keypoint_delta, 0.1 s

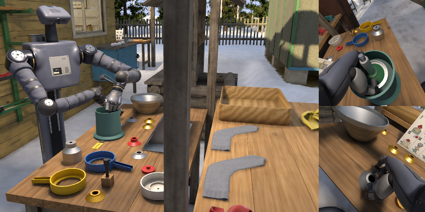R -291 601 1717, -3 95 30, 99 -1 11, 18, tips 18 23 107, 18 69 108, 6 44 64, -10 41 57, -22 40 52. L -284 490 1451, -29 96 0, 1 0 100, 27, tips 16 -18 106, 17 -76 107, 6 -44 76, -10 -41 66, -21 -38 63. Base. Camera 614, 0 29 96, 100 1 0

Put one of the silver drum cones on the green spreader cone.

R501500499514500502485501498t500508497i501490495m500501499r500501499l500501499 L503502496498499508497500499t500500500i500500500m500500500r500500500l498499501 B500500500
